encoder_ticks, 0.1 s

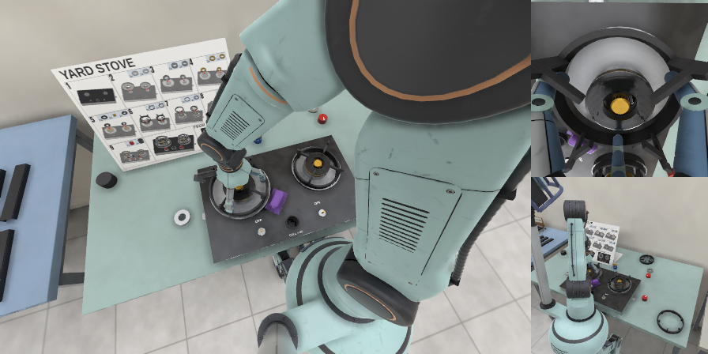R joints -35 12 129 -11 31 74, 276 205 90, 0 0 -100, 87 -50 0, 142, tips 0 -82 142, 68 37 147, -69 36 146. Torso joints 220. Base. Head -17 66. Camera 33 193 664, 39 -12 -91, -30 -96 0
1654,2188,3518,1920,2400,2890,142,0,-82,142,68,37,147,-69,36,146,220,0,0,2048,1853,2797

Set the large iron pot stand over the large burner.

1657,2190,3516,1916,2398,2887,142,0,-105,130,93,54,131,-92,52,132,220,0,0,2048,1852,2795
